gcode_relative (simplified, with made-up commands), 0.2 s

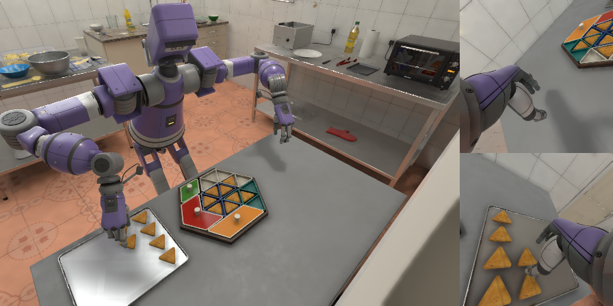R 419 -391 940, 0 0 -100, 87 -49 0, 40, tips 15 9 124, 15 85 125, 6 43 74, -10 40 66. L 439 299 1008, 0 0 -100, -94 35 0, 50, tips 15 -15 125, 24 -79 126, 7 -79 125, -10 -40 66. Base. Camera 949 -449 1602, -58 53 -62, 66 75 2

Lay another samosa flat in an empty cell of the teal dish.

T1 G91 G1 X-0.4 Y-2.2 Z-0.7 A0.0 B0.0 C0.0 S39.8
T2 G91 G1 X0.0 Y0.0 Z0.0 A0.0 B0.0 C0.0 S49.4
